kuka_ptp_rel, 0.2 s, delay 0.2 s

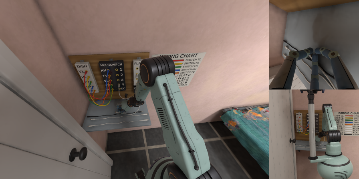R joints 4 40 115 105 37 25, 526 106 865, 43 54 -72, -44 -57 -69, 9, tips 0 -12 147, 10 5 146, -11 10 148. Torso joints 288. Base. Head -25 43. Camera 47 175 1544, 66 -31 -69, -42 -91 0

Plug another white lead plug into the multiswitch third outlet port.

PTP_REL {A1 0.05, A2 -0.41, A3 0.27, A4 -0.23, A5 -0.02, A6 0.22}
GRIP(20.6)
SET_thumb({thumb_x 0.0, thumb_y -2.2, thumb_z 0.0})
SET_index({index_x 1.9, index_y 1.8, index_z -0.6})
SET_middle({middle_x 0.1, middle_y -1.2, middle_z -0.3})
